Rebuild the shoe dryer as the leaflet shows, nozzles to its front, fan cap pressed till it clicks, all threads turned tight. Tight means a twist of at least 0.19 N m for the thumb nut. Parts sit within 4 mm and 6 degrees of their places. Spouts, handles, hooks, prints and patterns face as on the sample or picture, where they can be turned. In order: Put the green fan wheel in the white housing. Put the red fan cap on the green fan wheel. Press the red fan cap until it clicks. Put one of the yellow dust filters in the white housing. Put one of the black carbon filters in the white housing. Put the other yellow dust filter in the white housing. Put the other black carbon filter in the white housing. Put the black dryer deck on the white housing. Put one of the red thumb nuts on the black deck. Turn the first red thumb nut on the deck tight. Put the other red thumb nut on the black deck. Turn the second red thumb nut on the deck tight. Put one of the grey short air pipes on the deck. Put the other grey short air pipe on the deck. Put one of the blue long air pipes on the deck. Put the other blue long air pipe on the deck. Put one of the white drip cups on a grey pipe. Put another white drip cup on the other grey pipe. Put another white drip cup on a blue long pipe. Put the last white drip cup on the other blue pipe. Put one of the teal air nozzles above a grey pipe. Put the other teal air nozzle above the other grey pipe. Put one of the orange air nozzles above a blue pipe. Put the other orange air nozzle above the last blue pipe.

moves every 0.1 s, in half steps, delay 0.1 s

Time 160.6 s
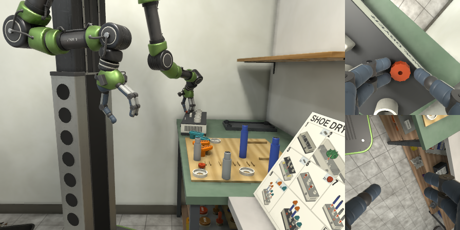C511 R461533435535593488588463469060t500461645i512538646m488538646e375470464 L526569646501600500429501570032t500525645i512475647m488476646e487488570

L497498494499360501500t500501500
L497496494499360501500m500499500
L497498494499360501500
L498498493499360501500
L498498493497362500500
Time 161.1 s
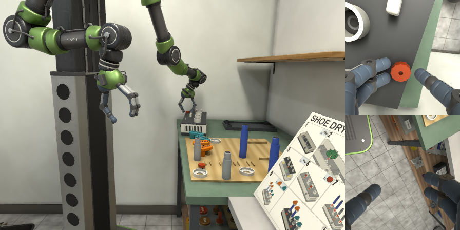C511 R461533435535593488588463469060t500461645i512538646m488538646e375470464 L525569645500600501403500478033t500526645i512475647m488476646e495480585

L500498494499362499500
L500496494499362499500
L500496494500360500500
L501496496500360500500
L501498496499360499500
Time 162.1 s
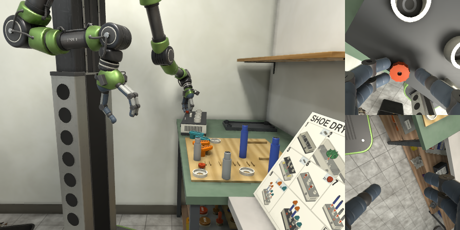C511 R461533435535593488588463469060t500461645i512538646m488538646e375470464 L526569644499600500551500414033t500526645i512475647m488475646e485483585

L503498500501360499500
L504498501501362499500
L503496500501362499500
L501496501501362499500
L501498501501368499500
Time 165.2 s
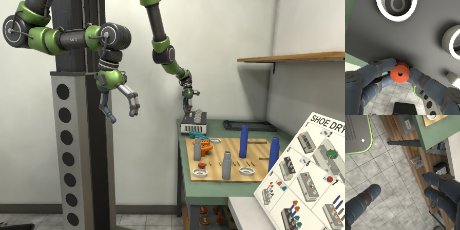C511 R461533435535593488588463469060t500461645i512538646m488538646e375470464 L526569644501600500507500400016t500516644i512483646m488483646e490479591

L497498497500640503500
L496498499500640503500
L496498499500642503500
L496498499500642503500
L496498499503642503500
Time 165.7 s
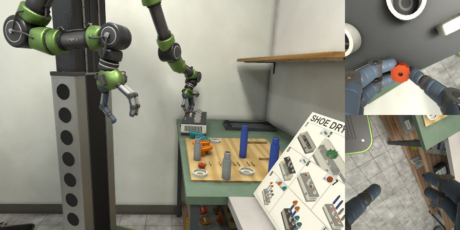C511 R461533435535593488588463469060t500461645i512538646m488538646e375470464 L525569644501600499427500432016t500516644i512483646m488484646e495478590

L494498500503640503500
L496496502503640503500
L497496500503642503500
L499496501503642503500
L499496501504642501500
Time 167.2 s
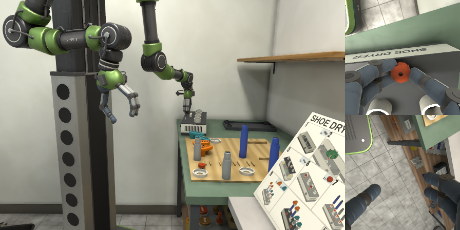C511 R461533435535593488588463469060t500461645i512538646m488538646e375470463 L526570645500600499540501592015t500516644i512484646m488484646e475491559

hold
hold
L499500499
L499500499500498500500t500492498i500505499m500507498
L499498501500494500500t500498499i500502499m500502499
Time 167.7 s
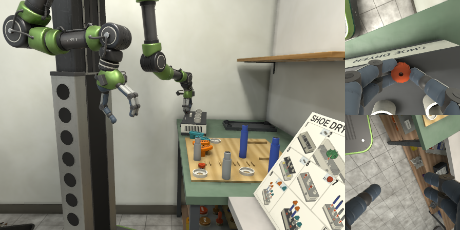C511 R461533435535593488588463469060t500461645i512538646m488538646e375470463 L526570645500600500542500591016t500517645i512484646m488484646e475491558

L500498503500482500500t500501500i500499500m500499500
L499498504500452500500t500502500i500498500m500498500
L499496504500420500500t500503500i500496500m500497500
L499494504500390500500t500505500i500495500m500495500
L500494503503374500500t500505500i500493500m500494500
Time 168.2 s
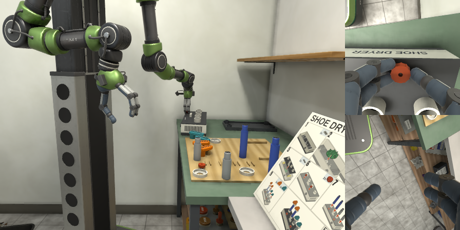C511 R461533435535593488588463469060t500461645i512538646m488538646e375470463 L526570646500600499506501600023t500520645i512480646m488480646e477491560

L500494503503364500500t500505500i500495500
L497496500503360500500i500497500
L496496499501360501500m500499500
L496498496501360501500t500501501
L496498496500360503500
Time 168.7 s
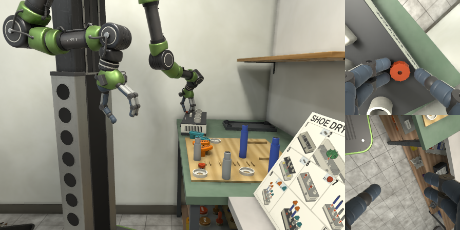C511 R461533435535593488588463469060t500461645i512538646m488538646e375470464 L525569646501600500421500561033t500525645i512475646m488475647e487488571

L497498494499360501500
L497498494499360501500
L498498493497360500500
L498498493497360500500
L500498494499362499500
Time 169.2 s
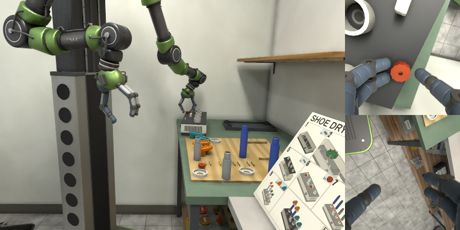C511 R461533435535593488588463469060t500461645i512538646m488538646e375470464 L525569645500600500406500466033t500526646i512475646m488475647e495480586

L500498494500362500500
L500498494499362501500
L500498494497360500500
L501496496499360499500
L503496497499360499500
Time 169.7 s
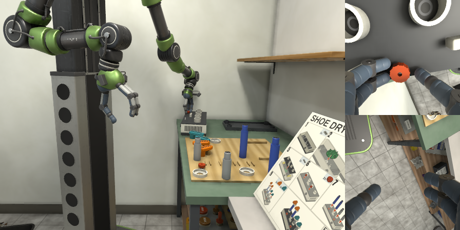C511 R461533435535593488588463469060t500461645i512538646m488538646e375470464 L526569644500600500477500403033t500526646i512475646m488475647e492478592

L503496497499362499500
L503498497499362499500
L503498497499360499500
L501498499500360500500
L503496500500360500500
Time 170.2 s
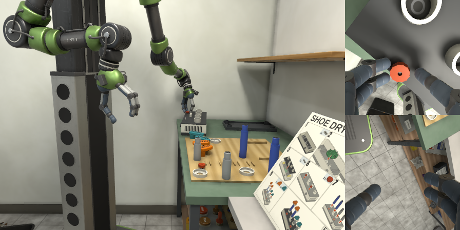C511 R461533435535593488588463469060t500461645i512538646m488538646e375470464 L526569644500600500561500421033t500526646i512475646m488475647e485483585

L503496500501362499500
L504496501501362499500
L503498500501360499500
L501498501501362499500
L501500501501368499500
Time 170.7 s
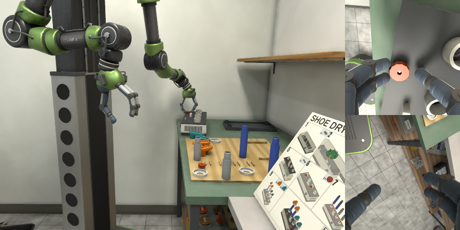C511 R461533435535593488588463469060t500461645i512538646m488538646e375470463 L527569645499600499598501519033t500526646i512475646m488475647e477490566

L501500501503378500500
L499502501503398500500
L496504499504420498500
L493504499503450497500
L494502497501474499500
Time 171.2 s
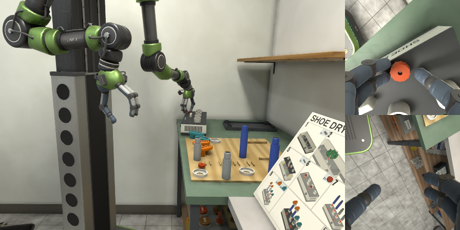C511 R461533435535593488588463469060t500461645i512538646m488538646e375470463 L526570645500600500564500577033t500526646i512475646m488475647e475491559

hold
hold
hold
L503498500500506500500t500498500i500501500m500502500
L506498503500516500500t500494500i500504500m500505500
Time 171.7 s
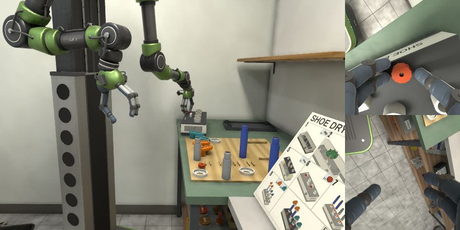C511 R461533435535593488588463469060t500461645i512538646m488538646e375470463 L526570645500600500561500579033t500525646i512475646m488476647e475491558

L506496503500546500500
L504496501500576500500t500494500i500504500m500505500
L501496499500606500500t500494500i500504500m500505500
L503496497500626500500t500494500i500504500m500505500
L503496500501636499500t500494500i500499500m500505500
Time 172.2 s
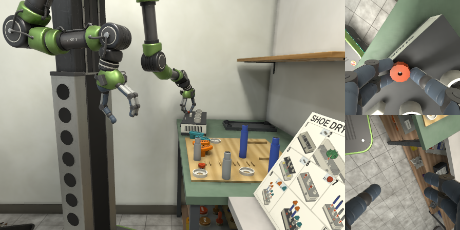C511 R461533435535593488588463469060t500461645i512538646m488538646e375470464 L527569645499600499593501538019t500517646i512480647m488482647e476491563

L501498499500640497500t500497499i500501500m500502499
L501498499500640497500t500493496i500505498m500506497
L499498499499640499500t500489495i500510497m500510496
L499498499500640500500t500488495i500510497m500512496
L499496499500640500500
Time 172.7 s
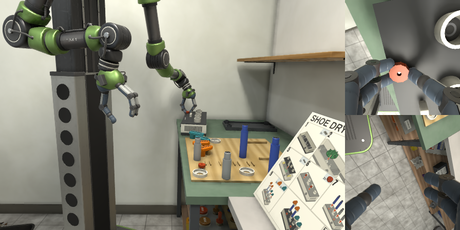C511 R461533435535593488588463469060t500461645i512538646m488538646e375470464 L527570644500600500582500443016t500515645i512481646m488482646e481486579

L499496499500640500500
L499496499499640501500i500507498
L499496499499640501500
L499498499499642501500
L497498500499642501500
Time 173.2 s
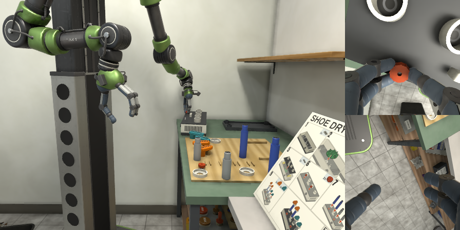C511 R460533435535593488588463469060t500461645i512538646m488538646e375470463 L526570644501600500497500400015t500515645i512482646m488483646e490479591

L497496500500642503500
L497496500500640503500
L497496500503640503500
L497496500501640501500
L496496502503642503500
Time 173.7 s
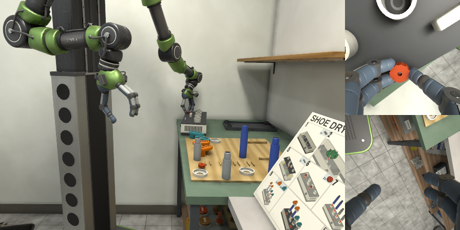C511 R461533435535593488588463469060t500461645i512538646m488538646e375470464 L525570644501600499415501447015t500515645i512482646m488483646e495479588

L499496501503642503500
L499496501503642503500
L499496501503642503500
L500496503503642503500
L500496503504642501500
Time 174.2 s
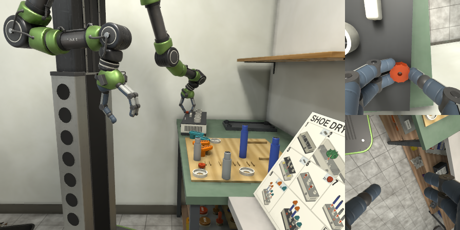C511 R461533435535593488588463469060t500461645i512538646m488538646e375470464 L525570645501600499406501534015t500515645i512482646m488483646e492485577

L501494501503642500500
L500494503503642500500
L500494503503640500500
L499494501504634498500
L499496501504626498500
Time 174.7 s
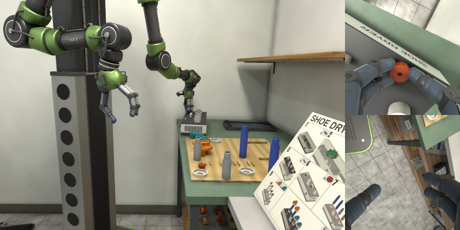C511 R461533435535593488588463469060t500461645i512538646m488538646e375470464 L526570646500600498486502599015t500515645i512482646m488483647e479490562

L499498499506608497500
L500500494506584497500
L500500494504554498500
L500500494503528500500
R499500499
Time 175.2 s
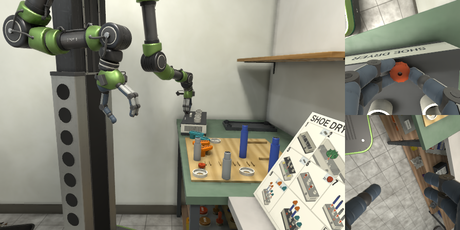C511 R461533435535593488588463469060t500461645i512538646m488538646e375470463 L526570646500600500541500591015t500515645i512482646m488483646e475491559

hold
hold
Lt500489495m500510496
L497498500501494499500t500495498i500503499m500505498
L499496501501484499500t500501500i500499500m500499500
L497496503500456500500t500501500i500498500m500498500
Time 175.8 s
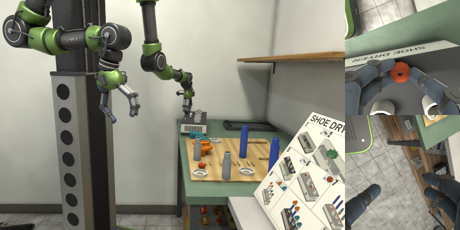C511 R461533435535593488588463469060t500461645i512538646m488538646e375470463 L526570646500600500540500592017t500516645i512482646m488483646e475491559

L497494503500424500500t500503500i500497500m500497500
L497494503500394500500t500503500i500496500m500497500
L499494501501374501500t500508500i500493500m500494500
L499494501501364501500t500508500m500495500
L499496501501360501500t500506500i500498500
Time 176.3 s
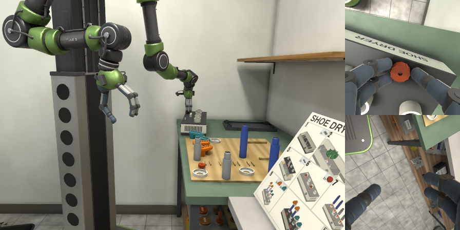C511 R461533435535593488588463469060t500461645i512538646m488538646e375470463 L526569646500600499471501596031t500524645i512475646m488477647e480490563

L497496500501360501500t500502500m500499500
L497498497501360501500
L496498496501360501500
L497498494500360503500
L497498494499360501500
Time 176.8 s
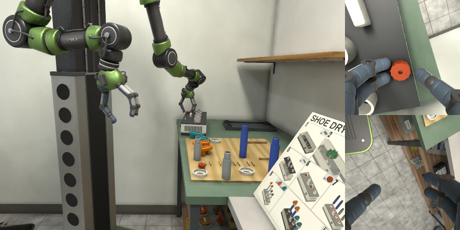C511 R461533435535593488588463469060t500461645i512538646m488538646e375470463 L525569645500600501404500527033t500526645i512475646m488476647e491485576

L497498494499362501500
L498498493497362500500
L498498493497362500500
L500498494499360499500
L500498494500360500500
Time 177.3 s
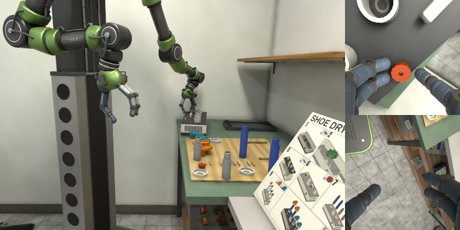C511 R461533435535593488588463469060t500461645i512538646m488538646e375470463 L525569645500600500418500442033t500526645i512475646m488476647e496479588

L500496494500360500500
L501496496499360499500
L503496497499360499500
L504498496499362499500
L503498497499362499500
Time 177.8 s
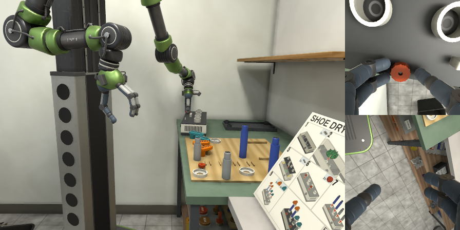C511 R461533435535593488588463469060t500461645i512538646m488538646e375470464 L526569644500600500514501401033t500526645i512475646m488476647e489480590

L503498497499362499500
L501496499499360499500
L503496500499360499500
L503498500501360499500
L503498500501360499500
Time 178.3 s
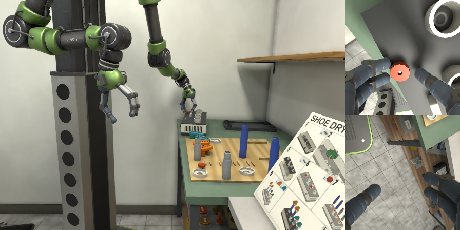C511 R461533435535593488588463469060t500461645i512538646m488538646e375470463 L527569645499600499591500458033t500526645i512475646m488476647e480487576

L503498500501362499500
L501496501501362499500
L501498501501370499500
L501500501503376500500
L499502501503394500500
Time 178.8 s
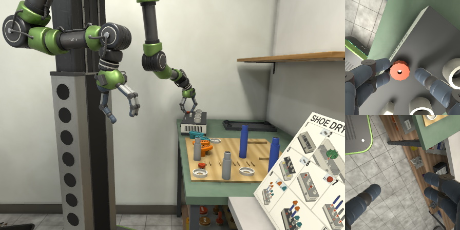C511 R461533435535593488588463469060t500461645i512538646m488538646e375470463 L527569645499600499586501551033t500526645i512475646m488476647e475491562

L496504499503418500500
L494504500503446497500
L496502499501472499500
hold
hold
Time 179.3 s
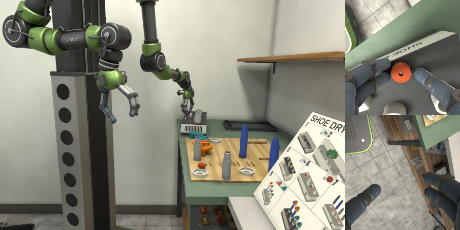C511 R461533435535593488588463469060t500461645i512538646m488538646e375470463 L526570645500600500560500580033t500526645i512475646m488476647e475491559

hold
Lt500499500m500501500
L501498499500506500500t500495500i500504500m500505500
L504498501500516500500
L504496501500546500500t500495500i500504500m500505500
L503496500500576500500t500495500i500504500m500505500
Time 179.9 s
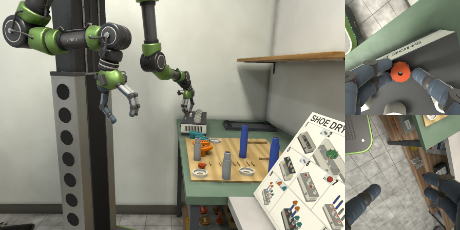C511 R461533435535593488588463469060t500461645i512538646m488538646e375470463 L527570645500600500567500574025t500521645i512479646m488480647e475491559

L501496499500606500500t500495500i500504500m500505500
L504496498500626500500t500495500i500504500m500499500
L503496500500636497500t500495500i500499500m500498500
L501498499500640497500t500496498i500503499m500505498
L500498497500640497500t500488494i500511496m500515495
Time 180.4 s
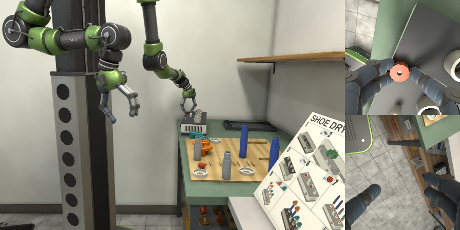C511 R461533435535593488588463469060t500461645i512538646m488538646e375470463 L527569645499600500600501499018t500516646i512480647m488481647e478489569

L498498496499640499500t500480490i500518494m500522492
L500496497499640499500t500479489i500518493m500522491
L500496497497640500500
L498496496499642501500i500516494
L497496497499642501500
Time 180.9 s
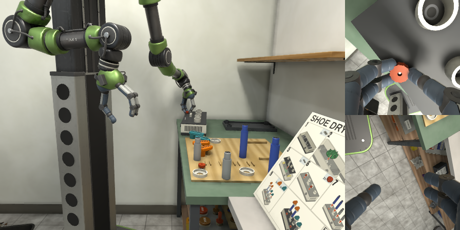C511 R460533435535593488588463469060t500461645i512538646m488538646e375470463 L526570644500600500554500416014t500514644i512483646m488483646e485483585

L497496497499640501500
L497496497499640501500
L496496499499640501500
L496496499499640501500
L497496500500640503500
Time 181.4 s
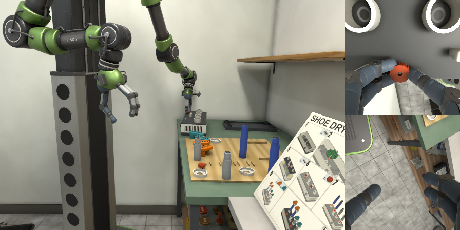C511 R461533435535593488588463469060t500461645i512538646m488538646e375470463 L526570644501600500468500405014t500515644i512483646m488483646e492478592

L497496500500642503500
L496496502500642503500
L496496502500642503500
L496494502503642503500
L497494500503640503500
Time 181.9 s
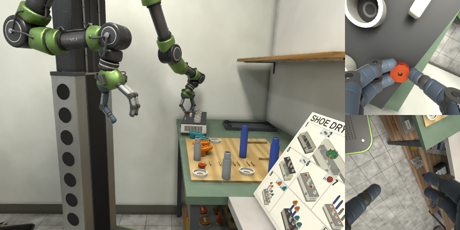C511 R461533435535593488588463469060t500461645i512538646m488538646e375470464 L525570645501600499401501485014t500515644i512484646m488484646e495482583

L499494501504640501500
L499494501503640503500
L500494503504642501500
L500494503504642501500
L500494503503642500500
